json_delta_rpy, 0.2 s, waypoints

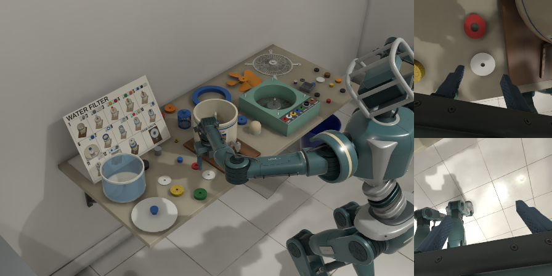R 339 -398 927, 0 0 -100, 0 -100 0, 110. L 486 417 782, 1 -1 -100, -26 -97 1, 64. Base. Camera -846 1352 2297, 63 -44 -64, -57 -82 0

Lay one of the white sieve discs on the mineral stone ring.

{"right": {"position": {"x": 0.1, "y": 0.0, "z": 0.0}}, "left": {"position": {"x": 0.1, "y": -0.1, "z": -4.2}}}
